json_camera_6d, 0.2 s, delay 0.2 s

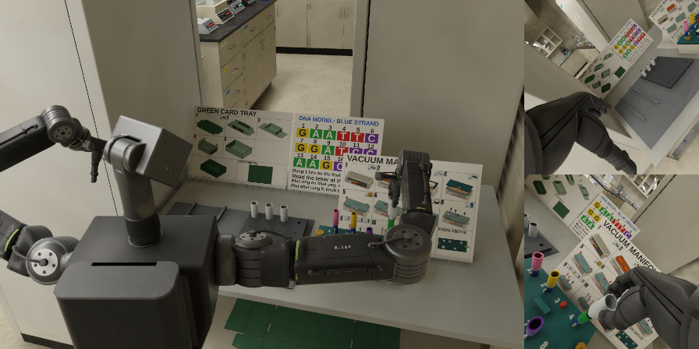R 375 74 1325, 0 85 52, 15 -52 84, 19, tips 13 22 104, 20 54 106, 5 53 105, -8 34 52, -16 31 48. L -419 -11 1260, 4 86 50, -46 46 -76, 81, tips 13 10 103, 18 -89 104, 3 -90 105, -11 -90 102, -24 -88 86. Base. Camera 1780, -4 -86 -50
{"right": {"position": [0.375, 0.074, 1.325], "rotation": [-0.989, -0.079, 0.128, 0.151, -0.516, 0.843], "gripper": 0.019, "thumb": [0.013, 0.022, 0.104], "index": [0.020, 0.054, 0.106], "middle": [0.005, 0.053, 0.105], "ring": [-0.008, 0.034, 0.052], "little": [-0.016, 0.031, 0.048]}, "left": {"position": [-0.419, -0.011, 1.260], "rotation": [0.886, 0.201, -0.419, -0.463, 0.464, -0.756], "gripper": 0.081, "thumb": [0.013, 0.010, 0.103], "index": [0.018, -0.089, 0.104], "middle": [0.003, -0.090, 0.105], "ring": [-0.011, -0.090, 0.102], "little": [-0.024, -0.088, 0.086]}, "base": [0.000, 0.000, 0.000]}

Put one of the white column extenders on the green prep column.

{"right": {"position": [0.374, 0.078, 1.326], "rotation": [-0.989, -0.079, 0.129, 0.151, -0.515, 0.844], "gripper": 0.004, "thumb": [0.013, 0.029, 0.103], "index": [0.019, 0.049, 0.104], "middle": [0.005, 0.050, 0.104], "ring": [-0.008, 0.034, 0.051], "little": [-0.016, 0.031, 0.048]}, "left": {"position": [-0.419, -0.011, 1.261], "rotation": [0.886, 0.200, -0.419, -0.462, 0.464, -0.755], "gripper": 0.081, "thumb": [0.013, 0.010, 0.103], "index": [0.018, -0.089, 0.104], "middle": [0.003, -0.090, 0.105], "ring": [-0.011, -0.090, 0.102], "little": [-0.024, -0.088, 0.086]}, "base": [0.000, 0.000, 0.000]}
